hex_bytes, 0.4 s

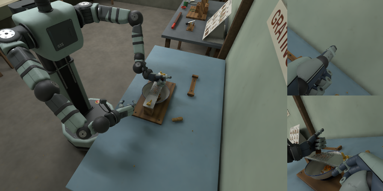R -71 626 508, 1 36 93, 100 0 -1, 25, tips 13 13 104, 13 66 105, 5 37 62, -9 34 55. L 115 607 594, 24 9 -97, -96 -14 -25, 0, tips 54 -80 67, 20 -35 49, 4 -33 45, -10 -31 40. Base. Camera 751, 1 75 66, 100 -1 0

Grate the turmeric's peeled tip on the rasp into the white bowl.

7FE806803800800800AFB8008008008008008008008008008008008007FB9F6AFE800800800FFF8008008008008008008008008008008008007FF803804
